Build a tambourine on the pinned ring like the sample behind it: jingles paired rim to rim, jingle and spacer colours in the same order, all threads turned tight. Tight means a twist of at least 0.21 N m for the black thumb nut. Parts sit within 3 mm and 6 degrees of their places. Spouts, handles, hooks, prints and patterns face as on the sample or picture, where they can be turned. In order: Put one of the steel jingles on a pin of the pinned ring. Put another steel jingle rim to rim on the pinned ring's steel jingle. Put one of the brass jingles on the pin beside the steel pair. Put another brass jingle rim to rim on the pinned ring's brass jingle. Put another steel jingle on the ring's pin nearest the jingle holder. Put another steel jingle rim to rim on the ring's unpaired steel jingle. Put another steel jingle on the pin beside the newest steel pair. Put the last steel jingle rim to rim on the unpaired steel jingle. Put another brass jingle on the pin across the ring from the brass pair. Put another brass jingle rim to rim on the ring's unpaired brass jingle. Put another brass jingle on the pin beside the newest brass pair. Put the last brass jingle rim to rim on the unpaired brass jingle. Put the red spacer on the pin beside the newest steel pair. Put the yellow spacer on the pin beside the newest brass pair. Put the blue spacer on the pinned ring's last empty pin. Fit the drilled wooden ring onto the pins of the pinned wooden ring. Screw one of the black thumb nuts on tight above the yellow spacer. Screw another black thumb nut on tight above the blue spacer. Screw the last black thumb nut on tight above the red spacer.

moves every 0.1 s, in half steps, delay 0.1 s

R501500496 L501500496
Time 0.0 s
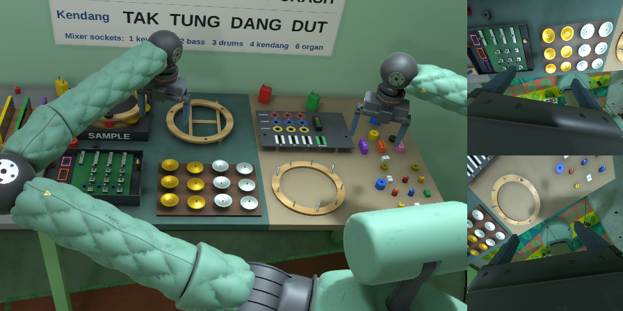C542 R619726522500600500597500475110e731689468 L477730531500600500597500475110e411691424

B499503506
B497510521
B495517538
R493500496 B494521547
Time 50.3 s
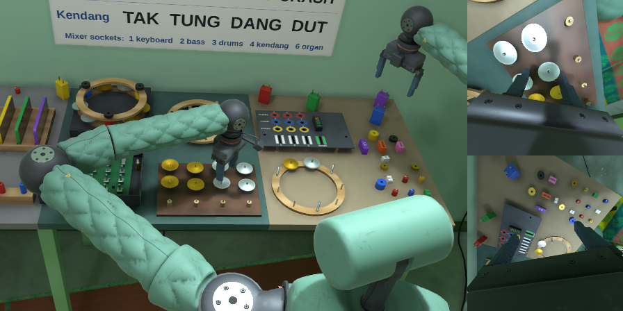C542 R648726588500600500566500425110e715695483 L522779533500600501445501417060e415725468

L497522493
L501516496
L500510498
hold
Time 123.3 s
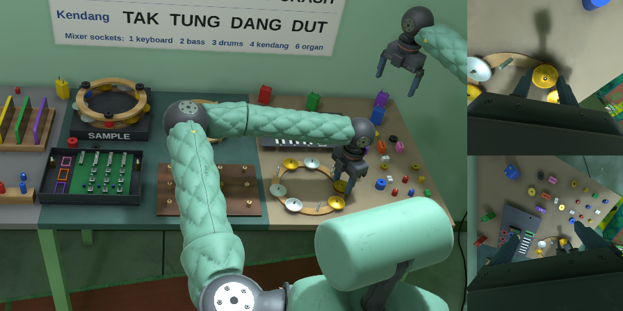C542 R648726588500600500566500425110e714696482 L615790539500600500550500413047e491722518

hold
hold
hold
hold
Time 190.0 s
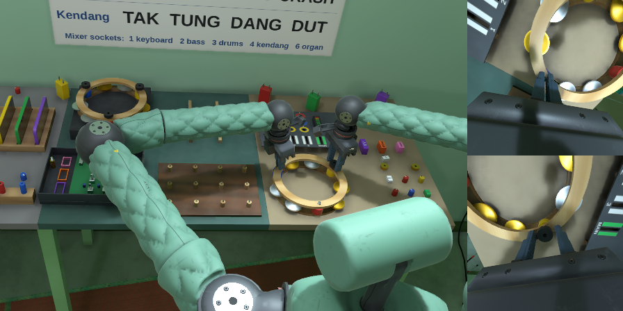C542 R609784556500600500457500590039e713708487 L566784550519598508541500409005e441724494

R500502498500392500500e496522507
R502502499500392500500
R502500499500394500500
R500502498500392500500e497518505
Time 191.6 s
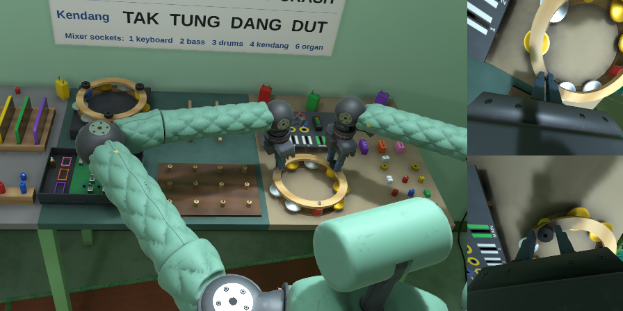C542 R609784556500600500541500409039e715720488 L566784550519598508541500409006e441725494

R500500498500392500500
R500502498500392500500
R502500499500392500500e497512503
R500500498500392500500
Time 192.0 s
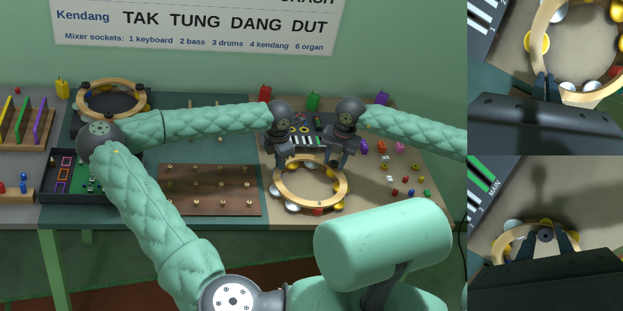C542 R609784556500600500593500464039e715722488 L566784550519598508541500409006e441725494

R500500498500394500500
R500502498500426500500
R500500498500466500500
hold
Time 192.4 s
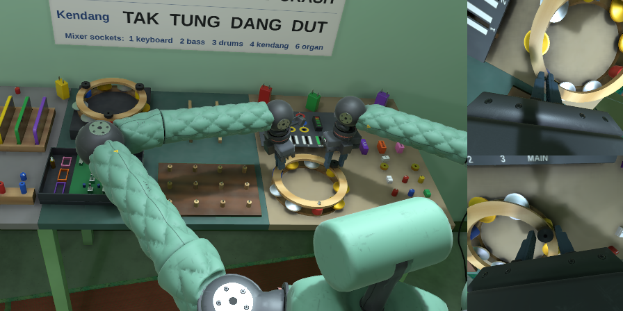C542 R609784556500600500595500532039e715724488 L566784550519598508541500409006e441724494

R500500498500500500487
hold
hold
hold
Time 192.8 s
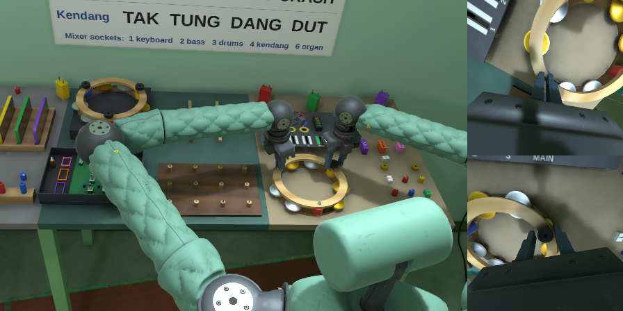C542 R609784556500600500594500535030e715724488 L566784550519598508541500409006e441724494

hold
hold
R500502498502544500500e495496503
R500502498502588500500
R500502498500608500500
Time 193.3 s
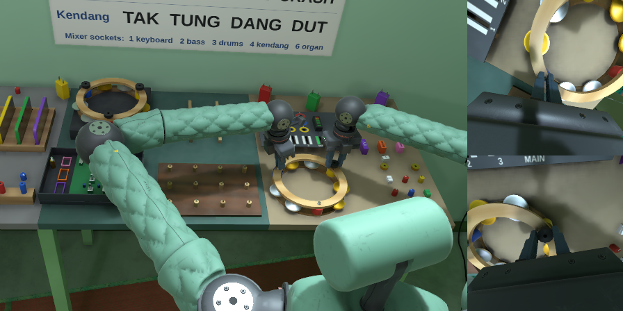C542 R609784556500600500599500515029e715723488 L566784550519598508541500409006e441724494

R500502498500608500500e493492503
R500502498500610500500
R500502498500610500500
R500502498500610500500
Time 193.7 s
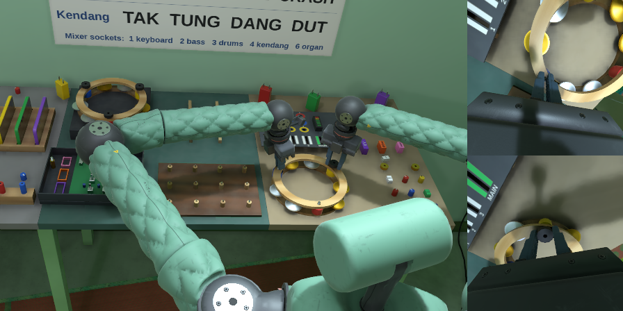C542 R609784556500600500580500441029e715721488 L566784550519598508541500409006e441725494

R500502498500608500500e493496504
R500502498500610500500
R500502498500610500500e491488504
R500502498500608500500
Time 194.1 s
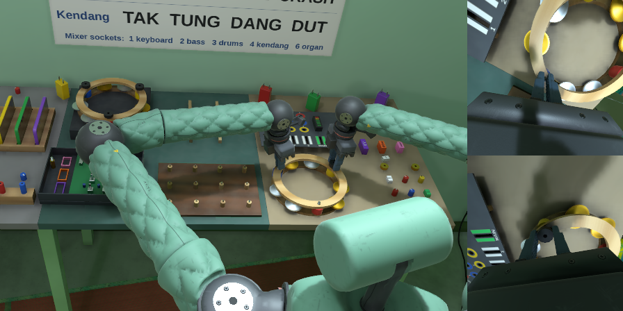C542 R609784556500600500515500401029e715719488 L566784550519598508541500409006e441724494

R500502498500608500500
R500502498500608500500
R500502498500608500500e491490504
R500502498500608500500
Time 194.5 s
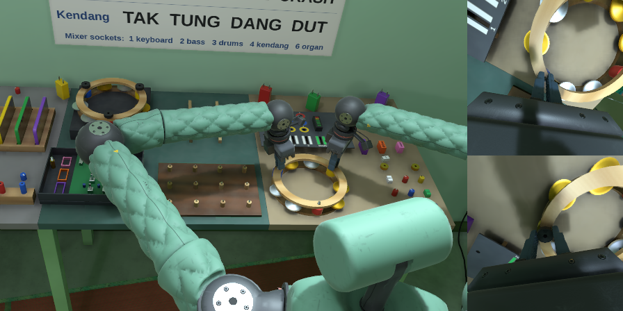C542 R609784556500600500441500419029e715717488 L566784550519598508541500409006e441724494

R500502498500610500500
R500502498500608500500
R500502498500610500500e493490503
R502502499500610500500
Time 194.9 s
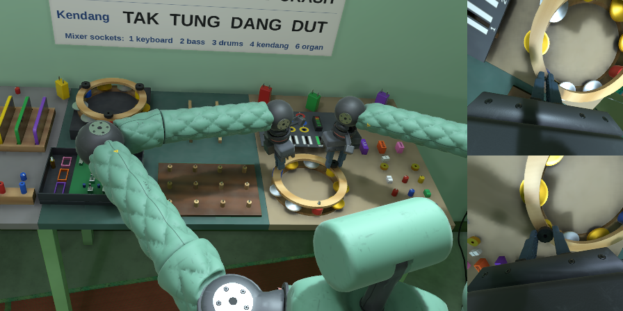C542 R609784556500600500401500485029e714714488 L566784550519598508541500409006e441724494

R502502499500608500500
R502502499500610500500
R502502499500608500500e491486502
R502502499500608500500
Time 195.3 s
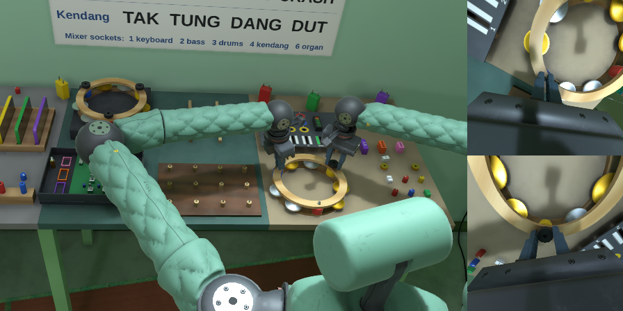C542 R609784556500600500420500559029e713711488 L566784550519598508541500409006e441724494

R502502499500602500500
R502502499502568500500
hold
hold
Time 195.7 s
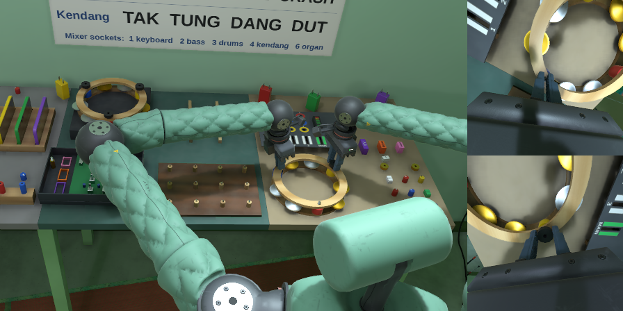C542 R609784556500600500466500594029e713708487 L566784550519598508540500409006e441724494

hold
R500500498500500500500
hold
hold
hold
R502500499500500500510
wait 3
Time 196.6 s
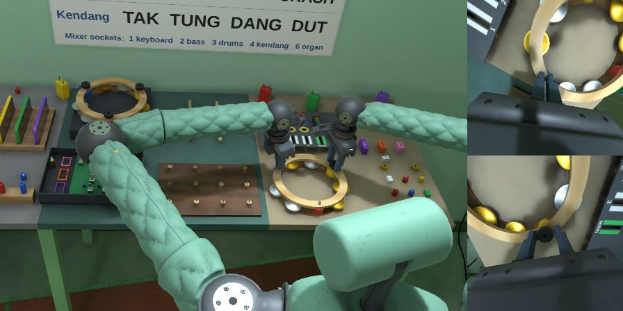C542 R609784556500600500467500594039e713708487 L566784550519598508541500409006e441724494

R500500498502482500500
R500502498502442500500
R501502496500408500500
R502502499500394500500
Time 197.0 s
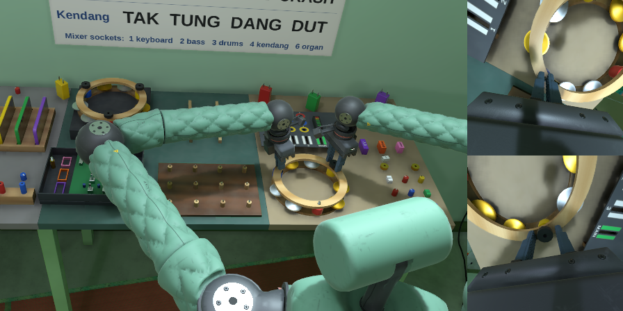C542 R609784556500600500451500587039e713709487 L566784550519598508541500409006e441724494

R502500499500392500500e497516505
R502502499500394500500
R500500498500392500500
R501502496500392500500
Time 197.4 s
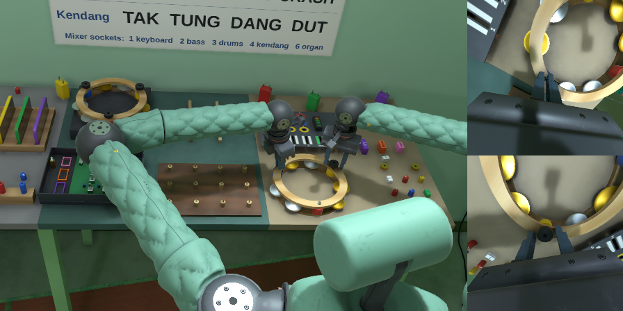C542 R609784556500600500404500528039e714712487 L566784550519598508541500409006e441724494

R500500498502392500500e497516505
R502502499500392500500
R502500499500392500500
R500502498500392500500
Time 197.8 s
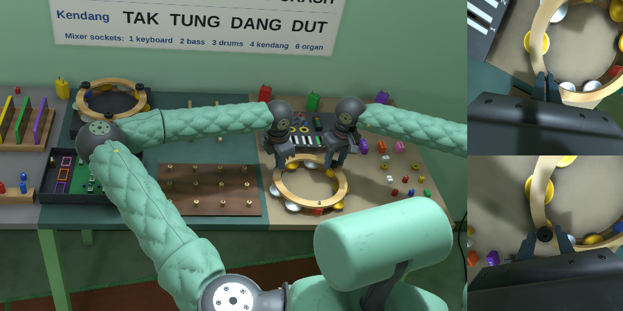C542 R609784556500600500413500452039e714715488 L566784550519598508541500409006e441724494

R500500498502390500500e497512503
R501502496500390500500
R501500496500392500500
R500502498500392500500
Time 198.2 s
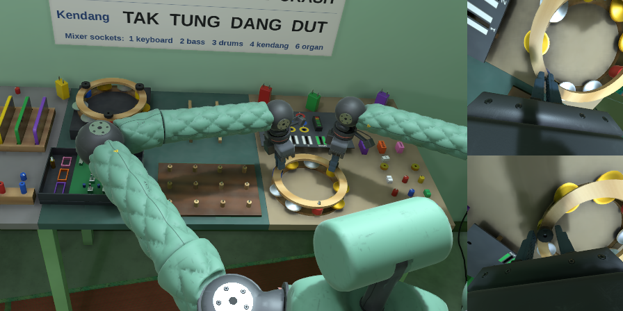C542 R609784556500600500472500404039e715717488 L566784550519598508541500409006e441724494

R502500499500392500500
R500500498500390500500e495512505
R500500498500392500500
R500500498500392500500
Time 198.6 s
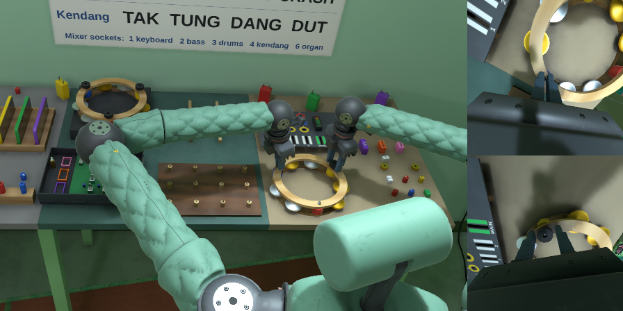C542 R609785556500600500549500413039e715720488 L566784550519598508541500409006e441724494

R500502498500392500500e495512505
R500502498500394500500
R500500498500390500500
R502500499500390500500
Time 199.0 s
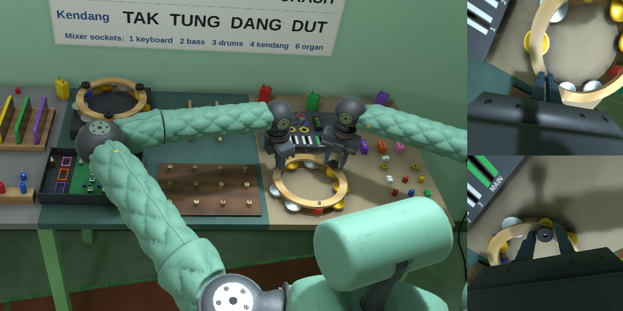C542 R609784556500600500596500471039e715722488 L566784550519598508541500409006e441724494

R502500499502408500500e495506503
R500500498502446500500
hold
R500500498
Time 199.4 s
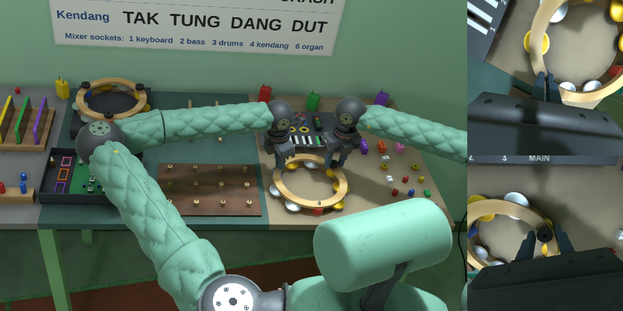C542 R609785556500600500594500533039e716723488 L566784550519598508541500409006e441725494

R500502498500500500460
hold
hold
hold
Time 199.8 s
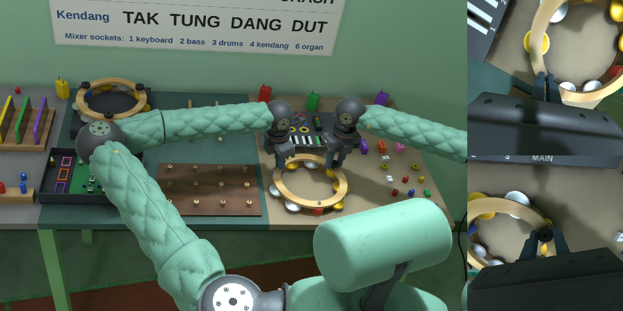C542 R609785556500600500594500534029e716723488 L566784550519598508541500409006e441725494

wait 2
R500500498500542500500
R500500498500584500500
R500500498500602500500
R500500498500606500500e493494504
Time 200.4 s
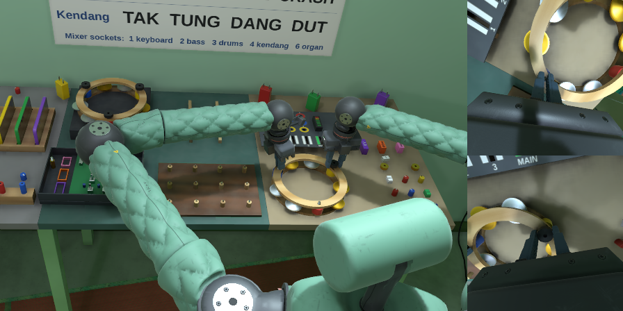C542 R609785556500600500600500507029e715723488 L566784550519598508541500409006e441725494

R500500498500604500500
R500500498500606502500
R501500496500604502500e495498503
R502500499500604502500
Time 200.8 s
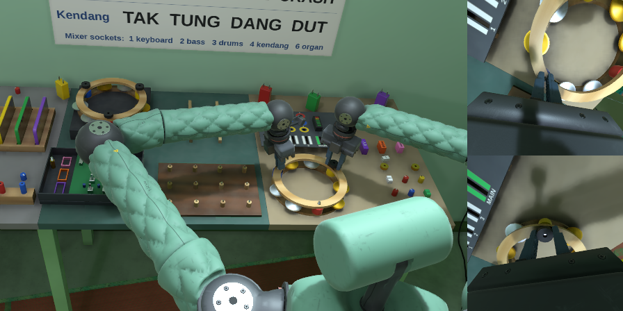C542 R609785556500600500577500436029e715721488 L566784550519598508541500409006e441724494

R500500498500602502500
R500500498500606502500e493494503
R500500498500606502500
R500500498500602502500
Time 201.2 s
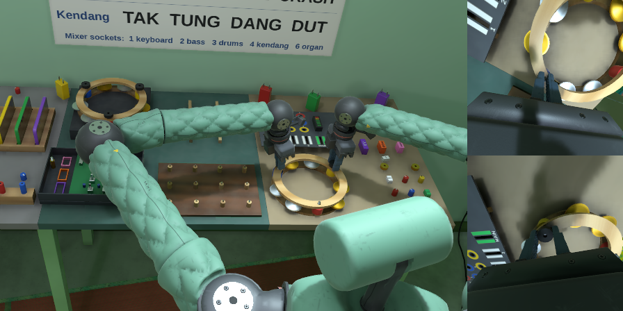C542 R609785556500600500512500401029e715719488 L566784550519598508541500409006e441724494

R500500498500602502500
R500500498501606502500e493490503
R500500498502606500500
R500500498502606500500
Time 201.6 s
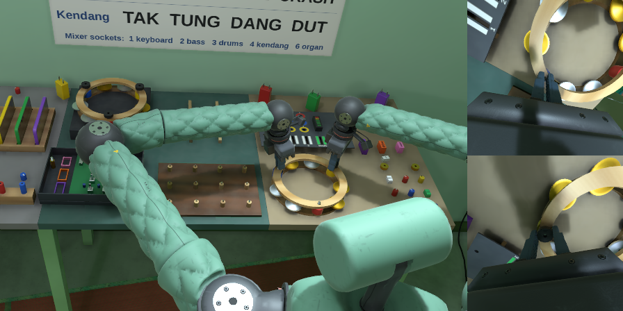C542 R609785556500600500442500419029e714717488 L566784550519598508541500409006e441725494

R500500498502602500500
R502500499502600500500
R502500499502576500500e493490503
R500500498502552500500
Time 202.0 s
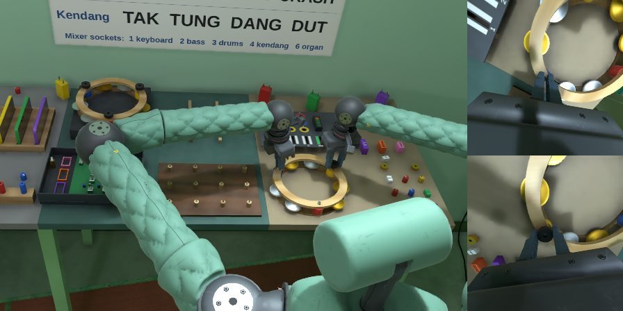C542 R609785556500600500402500480029e714715488 L566784550519598508540500409006e441725494

R500500498502538500500
R500500498502534500500
R500500498502534500500
R500500498502532500500
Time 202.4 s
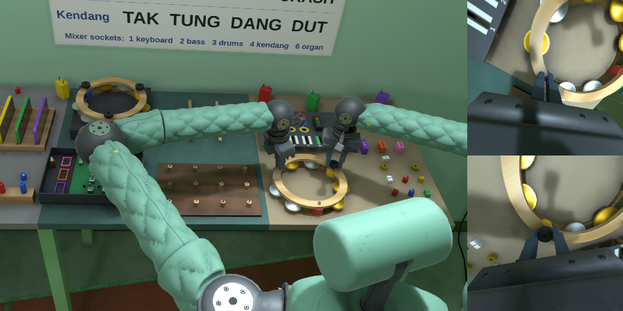C542 R609785556500600500401500513029e714713488 L566784550519598508541500409006e441724494

R500500498502520500500
hold
hold
R500500498502500500510
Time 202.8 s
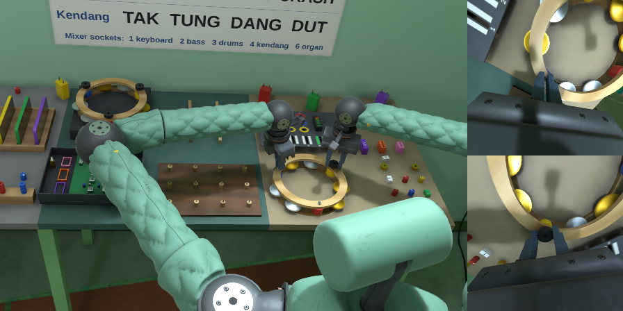C542 R609785556500600500404500528029e714713488 L566784550519598508541500409006e441724494

hold
hold
hold
R502502499500492500500
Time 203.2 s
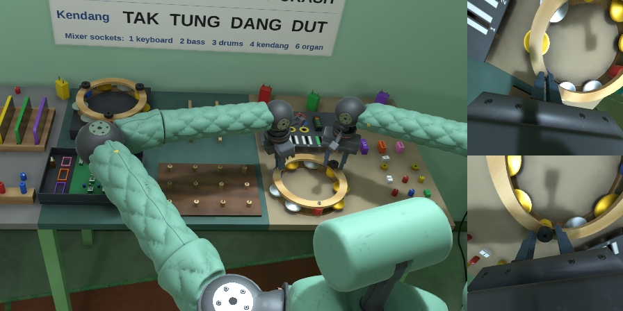C542 R609785556500600500404500528039e714713487 L566784550519598508541500409006e441724494

R502500499500454500500
R500500498500414500500
R500500498500392500500e497516505
R502502499500388500500
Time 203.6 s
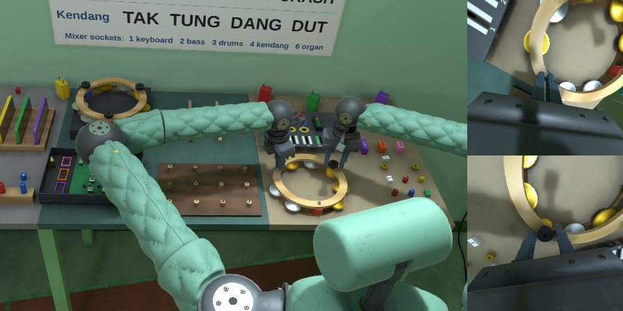C542 R609784556500600500400500496039e714714488 L566784550519598508541500409006e441724494

R502502499500386500500
R501502496500388500500e497520505
R500500498502390500500
R500500498502386500500
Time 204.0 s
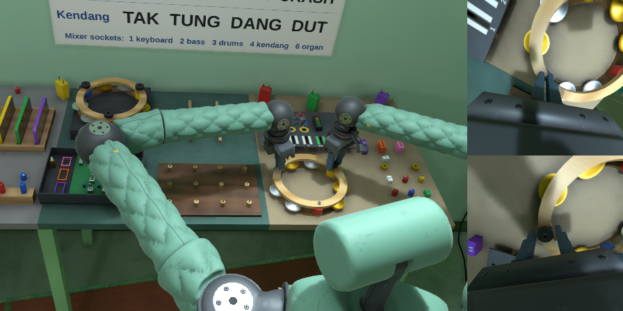C542 R609785556500600500433500425039e715717488 L566784550519598508541500409006e441724494

R502502499500386500500e495514505
R500500498500386500500
R500500498500388500500
R500500498500388500500e495512505
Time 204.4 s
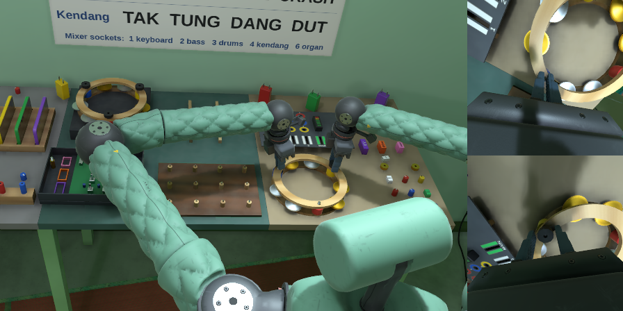C542 R609785556500600500509500400039e715719488 L566784550519598508541500409006e441725494

R500502498500388500500
R500500498500386500500
R503502497500388500500
R502500499500386500500e497512503
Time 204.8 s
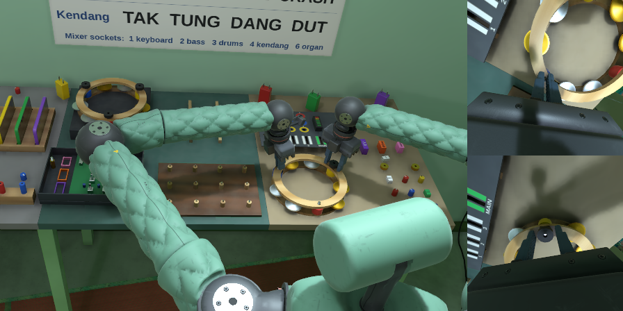C542 R609785556500600500578500438039e715721488 L566784550519598508541500409006e441725494

R500502498500388500500
R499500498502394500500
R500502498500434500500
R502500499500472500500
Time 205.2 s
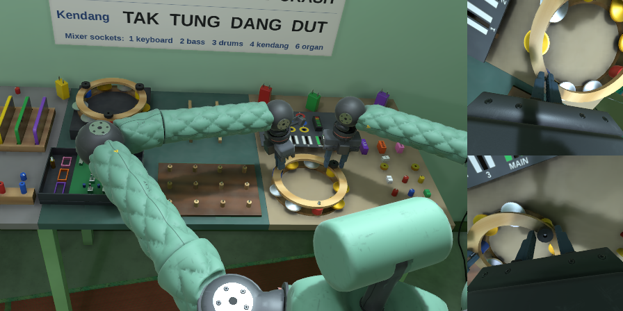C542 R609785556500600500599500512039e716724488 L566784550519598508541500409006e441724494

R500500498
R500500498502500500461
hold
hold
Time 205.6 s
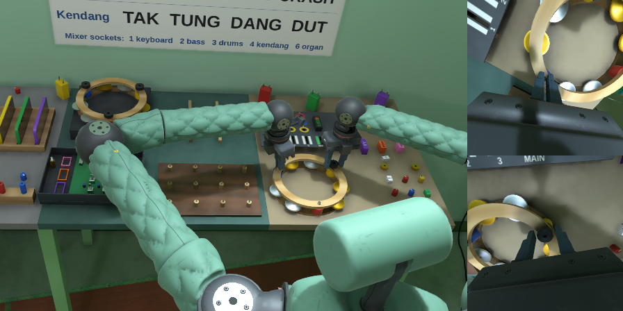C542 R609785556500600500597500525039e716724488 L566784550519598508541500409006e441724494

hold
hold
hold
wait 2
R500500498500522500500
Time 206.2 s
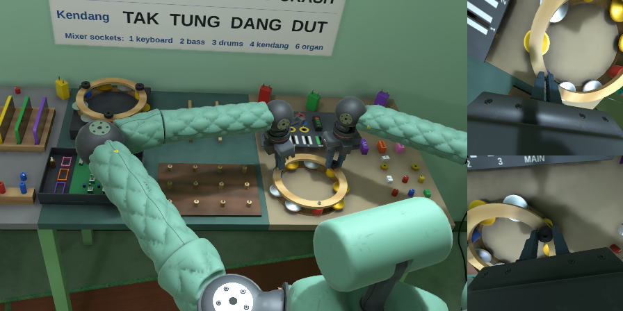C542 R609785556500600500597500525028e716724488 L566784550519598508541500409006e441724494

R500500498500544500500e493496504
R500500498500554500500
R500500498500554500500
R501500496500552500500
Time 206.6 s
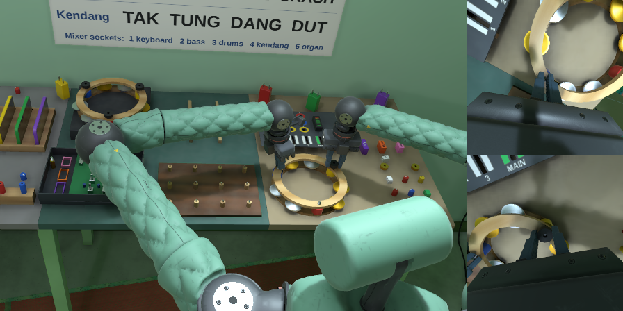C542 R609785556500600501600500495028e716723488 L566784550519598508541500409006e441724494

R501500496500552500500
R500500498500552500500e493498504
R500500498500552500500
R500500498500552500500
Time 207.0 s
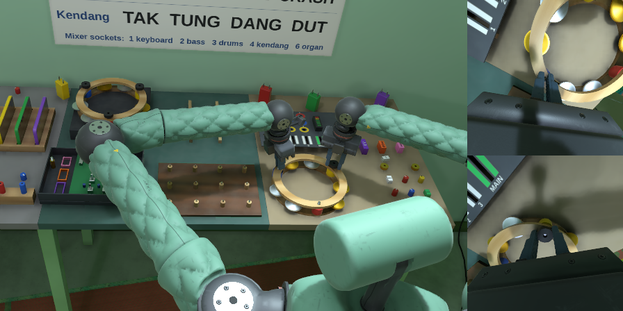C542 R609785556500600501591500458028e715722488 L566784550519598508541500409006e441724494

R500500498500552500500
R500500498500552502500e493494503
R500500498500552502500
R500500498500554502500
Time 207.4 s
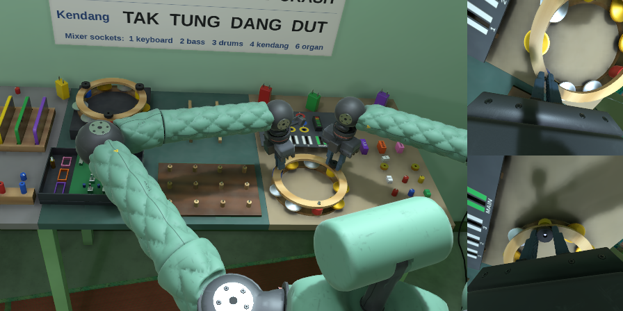C542 R609785556500600500569500428028e715721488 L566784550519598508541500409006e441724494

R500500498500554502500
R500500498500552502500
R500500498500552502500
R500500498500552502500
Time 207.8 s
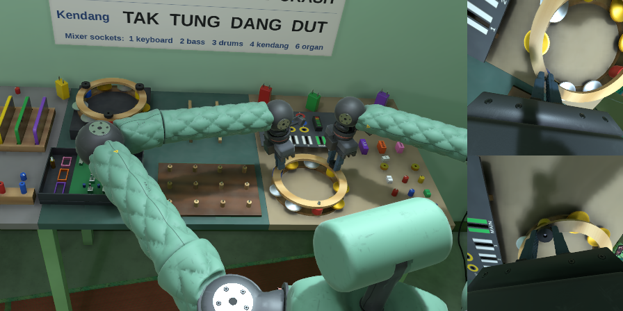C542 R609785556500600500536500407028e715720488 L566784550519598508541500409006e441725494

R500500498500552502500
R500500498500554502500
R500500498500552502500
R500500498500552502500e495496503
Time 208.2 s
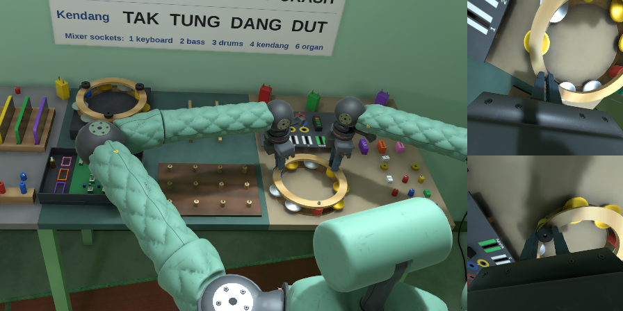C542 R609785556500600500499500400028e715719488 L566784550519598508541500409006e441725494

R500500498500552502500
R500500498500552502500
R500500498500552502500
R500500498500552502500
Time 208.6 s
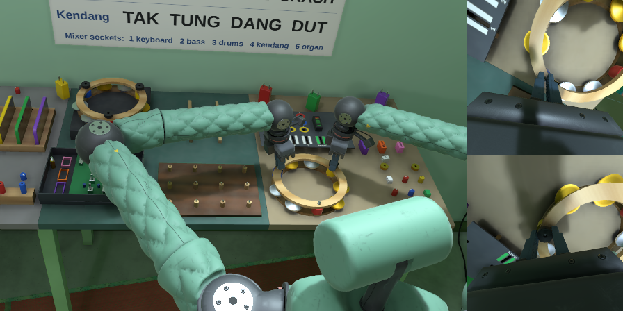C542 R609785556500600500462500408028e715718488 L566784550519598508541500409006e441724494

R500500498501554502500
R500500498501554502500
R500500498501552502500e493494503
R500500498501552502500
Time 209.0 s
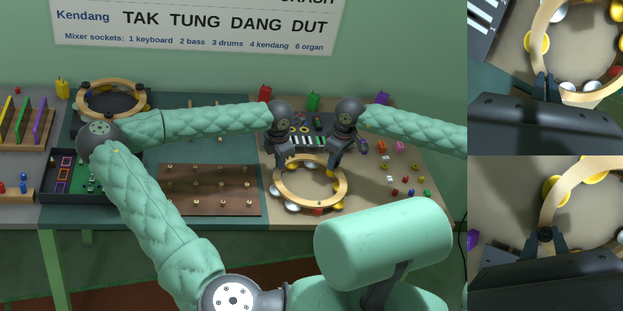C542 R609785556500600500430500429028e715717488 L566784550519598508541500409006e441724494

R500500498502552500500
R500500498502552500500
R500500498502552500500
R500500498502552500500
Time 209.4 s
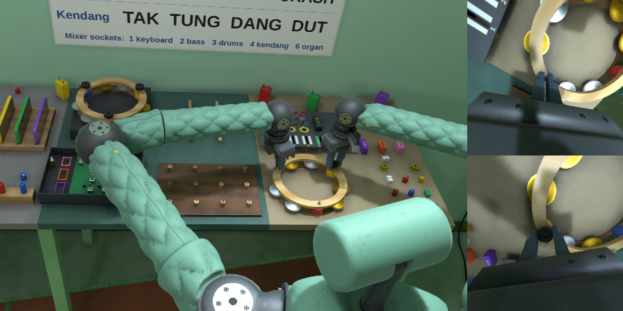C542 R609785556500600500408500460028e714715488 L566784550519598508541500409006e441725494

R500500498502552500500
R500500498502552500500
R502500499502554500500e495496503
R502500499502554500500
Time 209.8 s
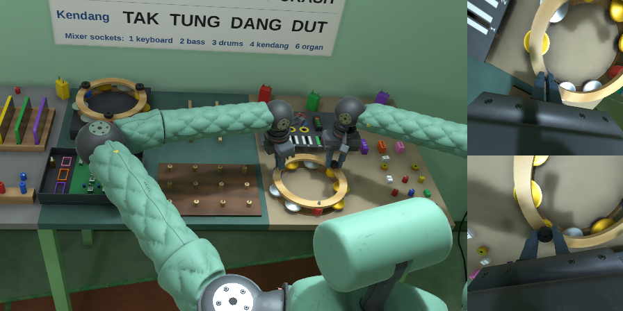C542 R609785556500600500400500497028e714715488 L566784550519598508541500409006e441725494

R502500499502552500500
R500500498502552500500
R500500498502552500500
R500500498502552500500e493494503
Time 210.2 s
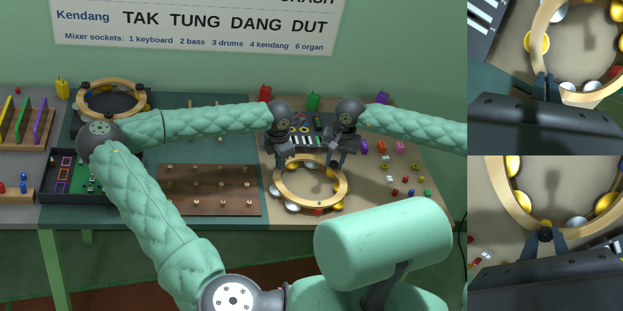C542 R609785556500600500406500534028e714713488 L566784550519598508540500409006e441724494

R500500498502554500500
R500500498502554500500
R502500499502554500500
R502500499502552500500
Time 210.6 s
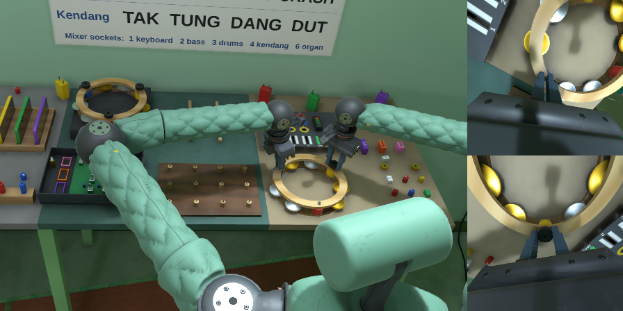C542 R609785556500600500426500567028e714712487 L566784550519598508540500409006e441724494

R502500499502554500500
R500500500502552500500e491492504
R500500500502550500500
R500500498500490500500 L500500498
